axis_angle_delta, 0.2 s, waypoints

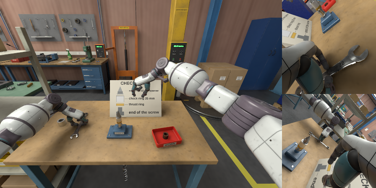R 878 125 231, 15 22 -96, -23 96 18, 21, tips 21 30 153, 22 87 155, 9 54 93. L 768 547 1, 13 2 -99, -26 96 -2, 9, tips 24 -38 133, 27 -79 135, 9 -55 79. Base. Camera 215 13 591, 88 13 -47, 14 -99 0

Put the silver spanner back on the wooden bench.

right position: 0.0 0.0 0.0; gripper: 2.1; thumb: 0.0 0.0 0.0; index: 0.0 0.0 0.0; middle: 0.0 0.0 0.0
left position: 0.0 0.0 0.0; gripper: 1.9; thumb: 0.0 0.9 0.1; index: -0.1 -0.8 0.0; middle: 0.0 0.1 0.6
base: 0.0 0.0 0.0
